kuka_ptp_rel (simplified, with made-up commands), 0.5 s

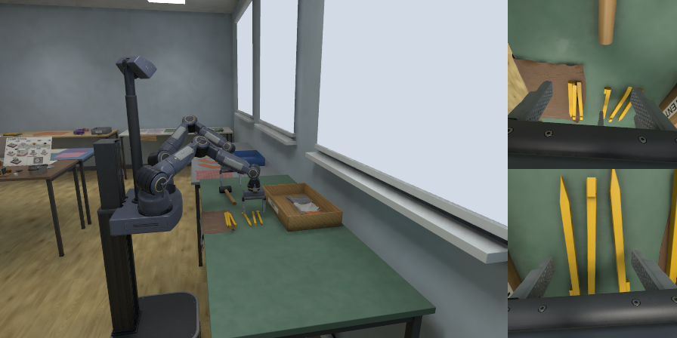R joints -49 87 -71 74 -118 -66 75, 560 -49 49, 0 0 -100, -100 2 0, 98. L joints 40 43 50 102 -37 53 -65, 464 170 141, 0 -39 -92, 100 1 -1, 100. Torso joints 596. Base. Camera 260 -1587 688, 19 95 -25, 98 -19 0

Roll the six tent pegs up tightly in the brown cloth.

R: PTP_REL {A1 0.06, A2 0.10, A3 0.38, A4 1.21, A5 0.42, A6 0.95, A7 -1.26}
